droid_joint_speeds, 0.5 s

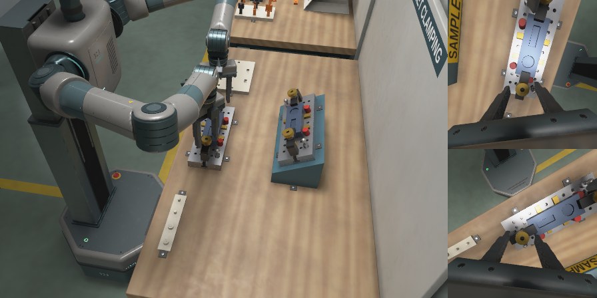R joints 104 31 -108 121 -85 75 125, 496 -107 952, -1 0 -100, 60 80 -1, 65. L joints 101 32 -103 121 -87 79 -160, 496 109 951, 0 0 -100, -93 -37 0, 65. Torso joints 698. Base. Camera 720 -1077 1936, -11 68 -72, 98 17 1

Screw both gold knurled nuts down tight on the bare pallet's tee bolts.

[0.16, 0.10, 0.11, 0.07, 0.21, 0.13, -0.05, 0.49, 0.16, 0.10, 0.12, 0.07, 0.21, 0.12, 0.07, 0.49, 0.000, 0.000, 0.000, 0.000]
